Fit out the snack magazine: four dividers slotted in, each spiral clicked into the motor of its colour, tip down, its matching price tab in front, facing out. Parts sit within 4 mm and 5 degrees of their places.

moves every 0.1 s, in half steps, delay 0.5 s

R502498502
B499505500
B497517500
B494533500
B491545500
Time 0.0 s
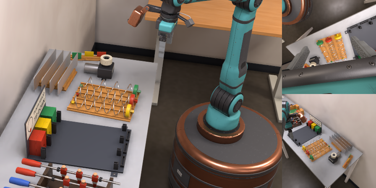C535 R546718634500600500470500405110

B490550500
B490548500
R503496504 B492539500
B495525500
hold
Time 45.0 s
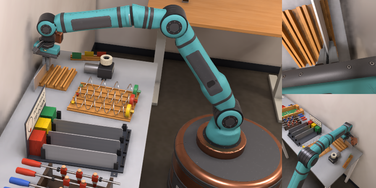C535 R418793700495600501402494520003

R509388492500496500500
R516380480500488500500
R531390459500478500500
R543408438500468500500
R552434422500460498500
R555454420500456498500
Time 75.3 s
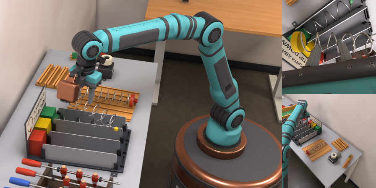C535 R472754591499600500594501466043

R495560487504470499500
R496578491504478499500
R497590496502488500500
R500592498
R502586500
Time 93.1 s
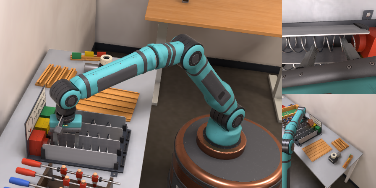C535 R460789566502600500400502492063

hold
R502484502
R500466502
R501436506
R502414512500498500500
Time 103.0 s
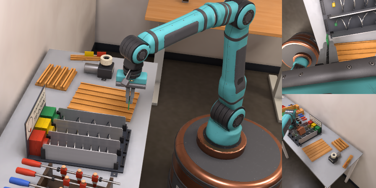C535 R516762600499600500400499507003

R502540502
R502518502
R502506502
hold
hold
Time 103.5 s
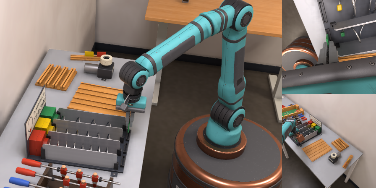C535 R517787597500600500401500511003

hold
R502500502
R502502502
R502506502
R502508502
R502508502
R502508502
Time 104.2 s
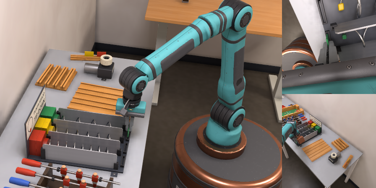C535 R517790597500600500401500511003

R502508502
R502508500
R502508500
R502506500
R502504502
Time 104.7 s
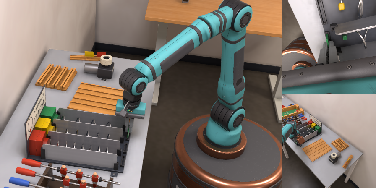C535 R517792597500600500401500511003

hold
hold
R502498502500500500512
hold
hold
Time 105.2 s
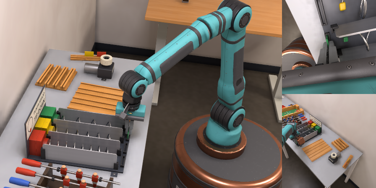C535 R517794597500600500401500511003

hold
hold
hold
R502484502
R502468502
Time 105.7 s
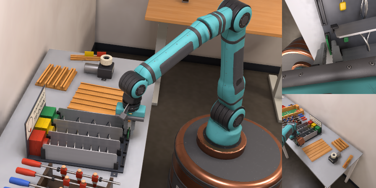C535 R517795597500600500401500511015

R502436502
R500408502
R500386508500498502500
R496376519500494502500
R487386545500484500500
R476404574500474500500
R465434601500464500500
R462456616500460500500
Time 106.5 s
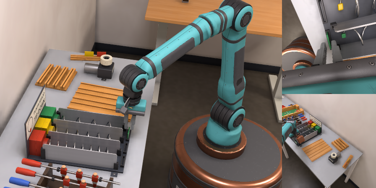C535 R517783597500600500401500511015

R459476622500458500500
R458490627500458500509
R456500627500456502500
R456502629500456502500
R458504629502456502500
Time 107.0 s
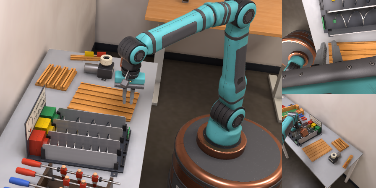C535 R512762611500600500400500493015

R456504629502456502500
R456504629502456502500
R456504629500456502500
R458504629500456502500
R456504629502456502500
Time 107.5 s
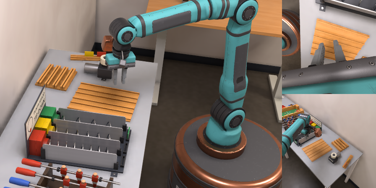C535 R503760636500600499407500463024

R456504627502456502500
R456504627502456500500
R456504629500458500500
R456504629500458502500
R456504629500456502500
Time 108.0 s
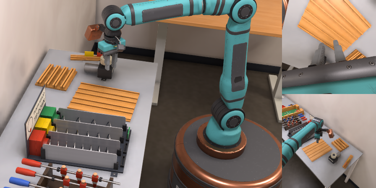C535 R493761665500600499425499434024

R458502627502456502500
R458502627502456502500
R458506627502456500500
R456512627500456500500
R457520625500458500500
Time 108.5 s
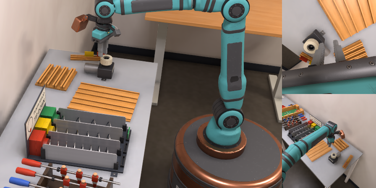C535 R482762693501600499451499413024

R460538618500460502500
R466556605502464502500
R475568580502472502500
R484572552502482500500
R493560528
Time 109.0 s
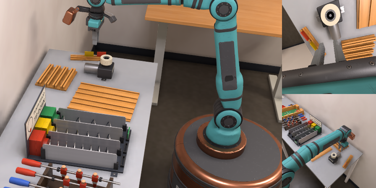C535 R472764722501600499484500401024

R498542511500496500500
R500522502
hold
hold
hold
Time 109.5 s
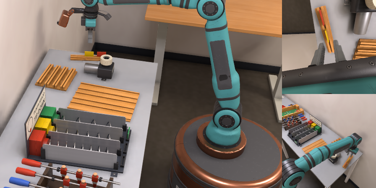C535 R465778744500600500510500401024

R502510500500502502494
R502524500
R502542498
R502554498
R502550498
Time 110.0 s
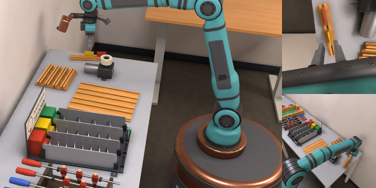C535 R464783745501600500511500401024

R502538500
R502518500
hold
hold
R502498500500500500482
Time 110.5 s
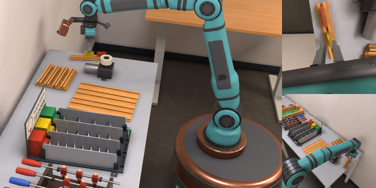C535 R464789744500600500510500401018

hold
hold
hold
hold
hold
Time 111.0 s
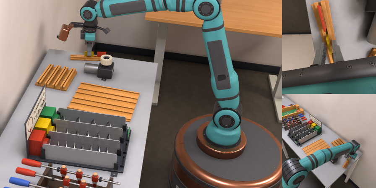C535 R464795744500600500510500401018

R502484502
R502468502
R502436500
R502410498
R506388487500504500500
R510382469500510500500
R521394441500518500500
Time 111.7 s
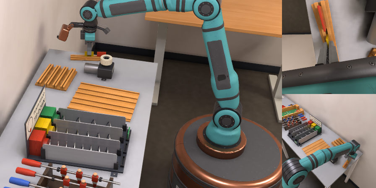C535 R464794744500600500510500401003

R528412415500526500500
R534436395500532500500
R538456384500536500500
R539474378500538500500
R541482376498538500500
